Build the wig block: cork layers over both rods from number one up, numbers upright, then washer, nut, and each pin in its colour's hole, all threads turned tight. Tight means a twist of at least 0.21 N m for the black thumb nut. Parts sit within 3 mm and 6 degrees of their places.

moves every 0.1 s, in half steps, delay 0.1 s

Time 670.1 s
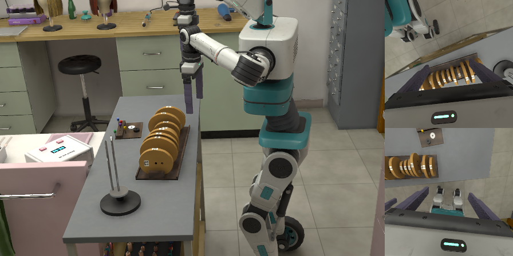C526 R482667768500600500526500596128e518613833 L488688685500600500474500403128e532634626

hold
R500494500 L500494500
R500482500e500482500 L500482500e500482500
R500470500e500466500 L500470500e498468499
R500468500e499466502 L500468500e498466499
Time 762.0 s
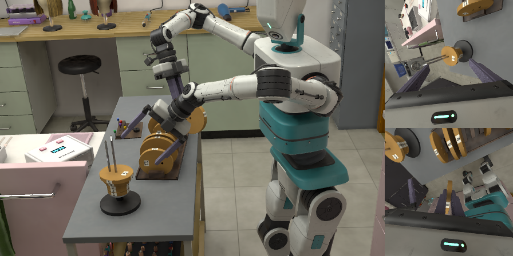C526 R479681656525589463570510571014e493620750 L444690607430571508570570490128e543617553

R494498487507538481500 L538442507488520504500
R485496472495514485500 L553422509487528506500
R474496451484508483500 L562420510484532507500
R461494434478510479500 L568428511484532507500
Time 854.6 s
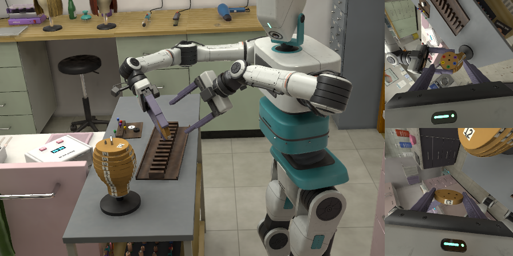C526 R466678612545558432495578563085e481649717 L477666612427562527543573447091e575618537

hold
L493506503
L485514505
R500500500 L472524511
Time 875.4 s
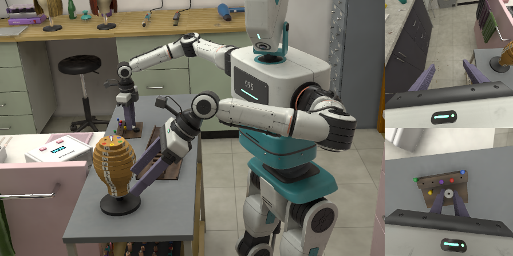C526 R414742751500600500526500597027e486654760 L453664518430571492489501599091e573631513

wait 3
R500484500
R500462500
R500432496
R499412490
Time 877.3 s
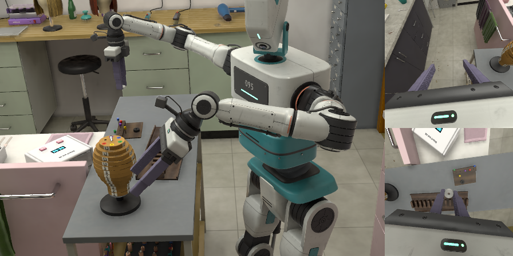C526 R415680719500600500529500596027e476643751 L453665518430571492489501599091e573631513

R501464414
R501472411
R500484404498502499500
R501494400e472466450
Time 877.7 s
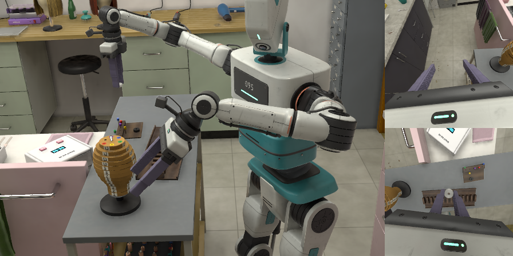C526 R416671700500600501529500596027e469636742 L453664518430571492489501599091e573632513

R500500397e477468450
R501502395499502502500e472478443
R502508393e470482435
R502508393
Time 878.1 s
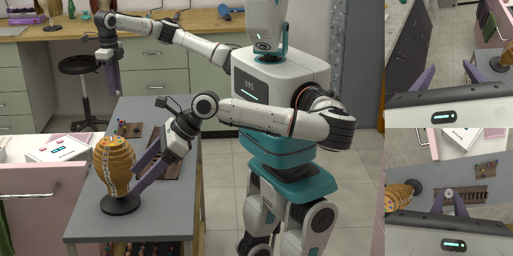C526 R416670677500600501530499595027e462630729 L453664518430571492489501599091e573631513

R502506393
R500506392
R500506392
R500506392499502502500
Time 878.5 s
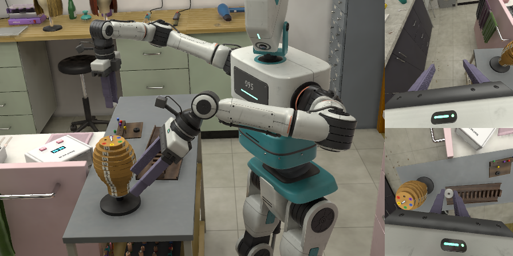C526 R417672656500600501530499595027e457627712 L453665518430571492489501599091e573631513

R502506393e494490407
R502508393e500490401
R501506395e505496397
R501506400499502502500e513500398
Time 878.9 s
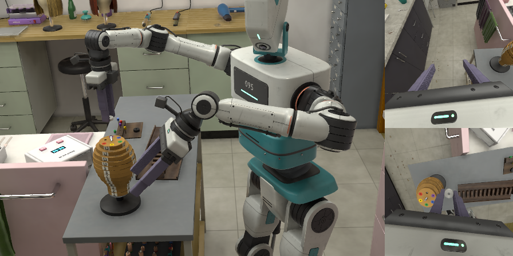C526 R418673629500600501532499595027e455625690 L453665518430571492489501599091e573631513

R500504423
R500502451
R499500478
R499500494498500499500
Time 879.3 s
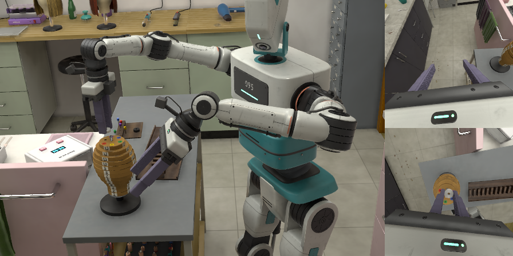C526 R418674611500600501532499595027e459626672 L453665518430571492489501599091e573631513

hold
hold
R507502497
R513504494
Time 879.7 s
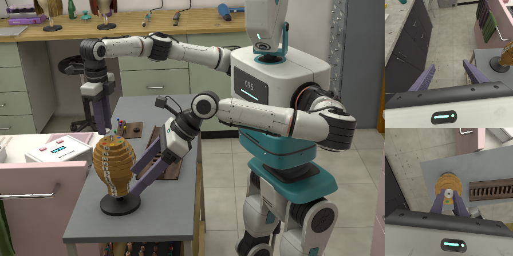C526 R418674611500600500532500595027e459626671 L453664518430571492489501599091e573631513

R518506494
R518508494
R510512495
R504516498
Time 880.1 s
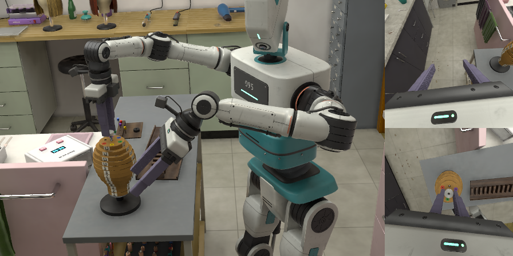C526 R422676609500600500532500595027e458626672 L453664518430571492489501599091e573631513

R500520500
R500524500
R500520500
R500514500
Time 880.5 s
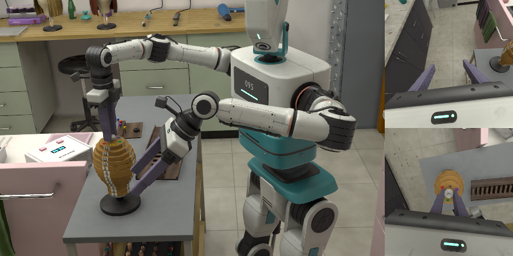C526 R422680609500600500532500595027e457628673 L453664518430571492489501599091e573631513

hold
R500508500
hold
hold
R500504500501500498512
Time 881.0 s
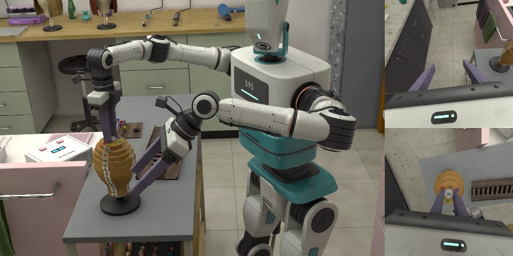C526 R422681609500600500532501595027e457629674 L453664518430571492489501599091e573631513

R500498500
R500482500
R500462500
R502444508500498500500
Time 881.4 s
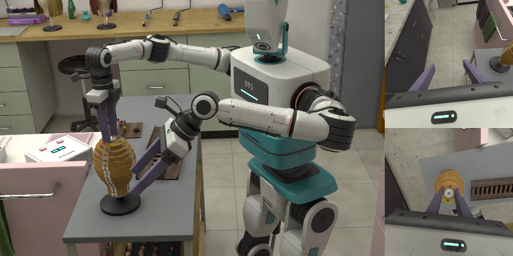C526 R422678609500600500532500595039e457628673 L452665518430571492489501599091e573631513

R501440522e511466509
R499472551500494500500
R498510579500490500500
R499532593500488500497
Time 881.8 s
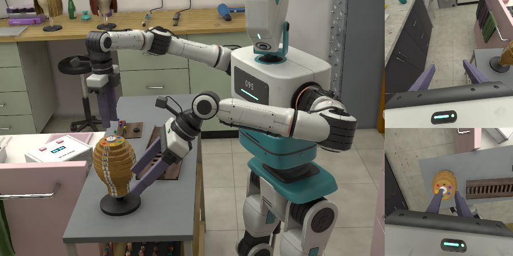C526 R422670615500600500530500595039e458623677 L453664518430571492489500599091e573631513

R500540599500488500497
R502542600501488498500
R500542599501488498500e504522596
R500542599501486498500e512522594
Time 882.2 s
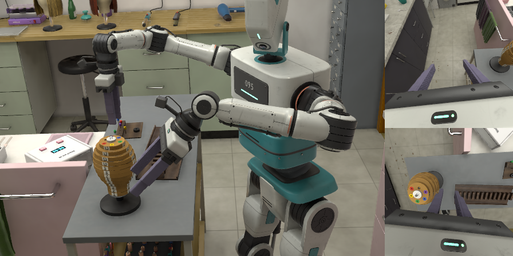C526 R422678636500600500521500598036e454629702 L453664518430571492489500599091e573631513

R502542600501486498500e516528589
R500544599501488498500e522530586
R500544599503488499500
R500542599503488499500
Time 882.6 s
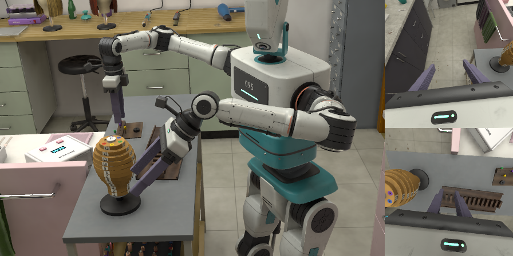C526 R421689661500600500510500600036e458634723 L453665518430571492489501599091e573631513

R500540599500488500500
R500542599500488500500
R500542599500488500500
R500542599501488498500
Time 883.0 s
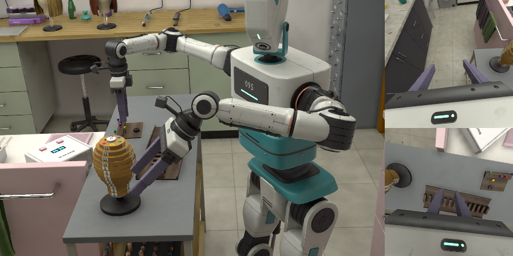C526 R421698683500600500500500600036e466642740 L453664518430571492489501599091e573632513

R500542599501488498500
R500542599502488501500
R500542599502488501500
R500542599502488501500
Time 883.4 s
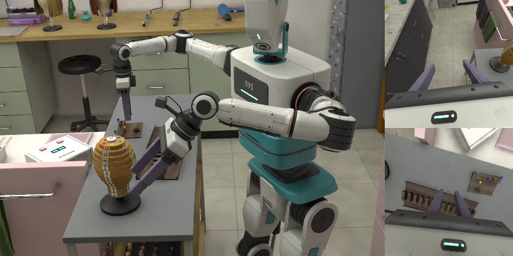C526 R421708706500600500491500600036e477648753 L453664518430571492489501599091e573632513

R499542598500488500500
R500542599501488498500
R501542597502488501500
R501542590502488501500
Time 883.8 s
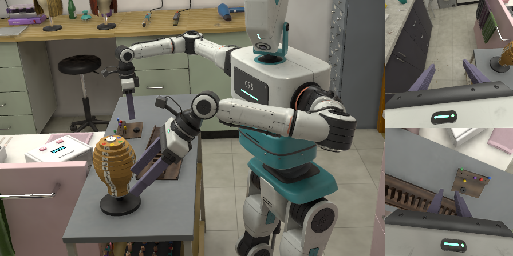C526 R421717728500600500481500598036e487652760 L453664518430571492489501599091e573632513

R501542578500490500500
R499540551500492500500
R499536525502496501500
R499528509
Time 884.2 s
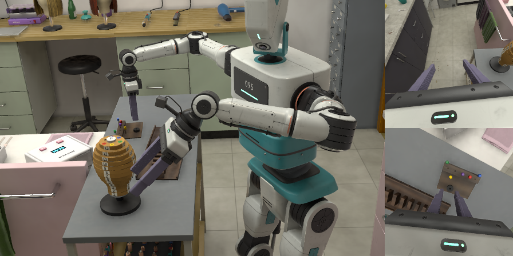C526 R421725742500600499475501597036e492653763 L453664518430571492489501599091e573632513

R501518503
R500510500
hold
hold
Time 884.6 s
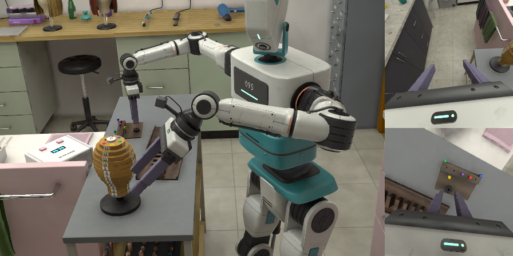C526 R421730743500600500474500597036e493653763 L453664518430571492489501599091e573631513

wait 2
R500502500
R500508500
R500516500
R500524500
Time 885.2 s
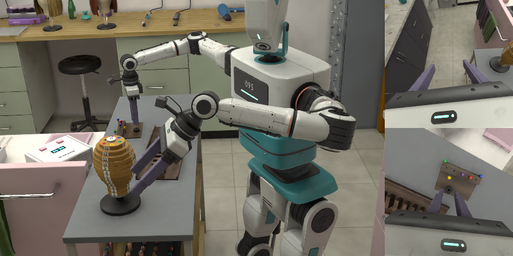C526 R421731743500600500474500597036e492653763 L453664518430571492489501599091e573631513

R500536500
R502542501
R500534500
R500522500
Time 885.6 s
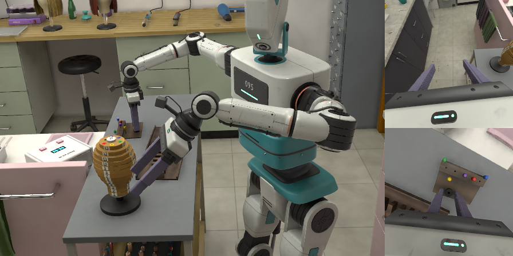C526 R421739743500600500475500597036e491653763 L453664518430571492489501599091e573631513

R500510500
hold
hold
R500500500500500500479
hold
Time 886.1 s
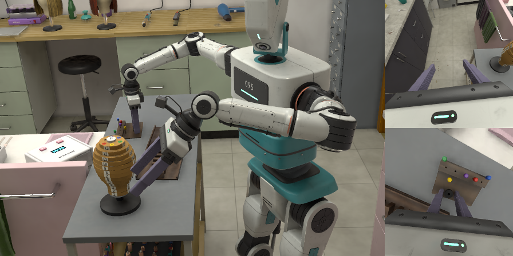C526 R421741743500600500474500597036e491654762 L453664518430571492489501599091e573631513

R498502499
hold
hold
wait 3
R500484500
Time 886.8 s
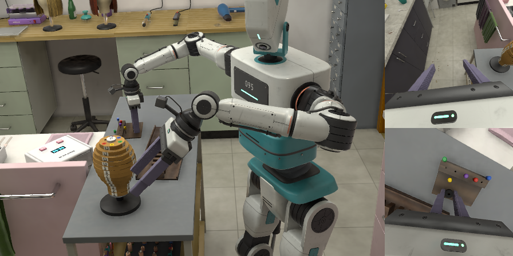C526 R421741743500600500474500597026e490654762 L453664518430571492489501599091e573631513

R501464498
R502438497500498500500
R501418494500494500500
R501414484500486500500
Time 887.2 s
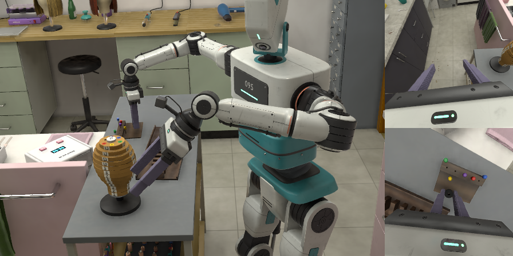C526 R421733742500600500474500597026e492653763 L453665518430571492489501599091e573632513

R501420472501476498500
R500426465501468498500
R499428460499466497500
R500430458498464499500
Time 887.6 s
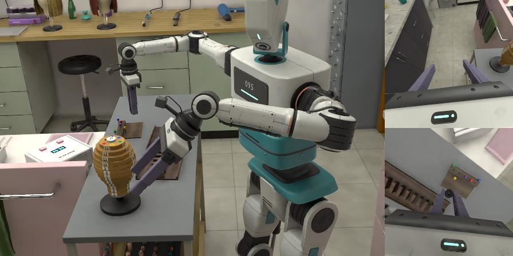C526 R421715737499600500458499591026e492652763 L453664518430571492489501599091e573631513

R503430457500464500500
R503430457500464500500
R500430458501464498500
R500430458501464498500
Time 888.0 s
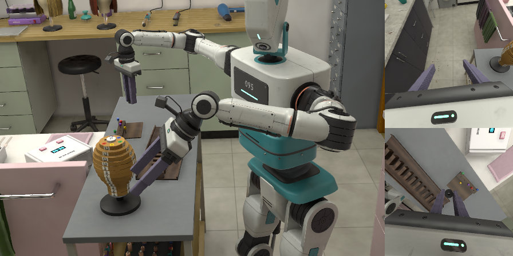C526 R422699728499600500434500575026e487651760 L453664518430571492489501599091e573631513

R500432458500464500500
R501436456500466500500
R502440452498466499500e472468473
R501448449498464499500e479458477
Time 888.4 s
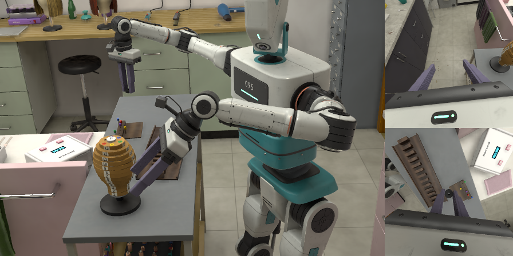C526 R422684718500600500416499555026e479648755 L453664518430571492489501599091e573631513

R502452447500464500500e481458477
R503462441500464500500e481464474
R501470437500464500500e478470470
R501476433500464500500e474472465
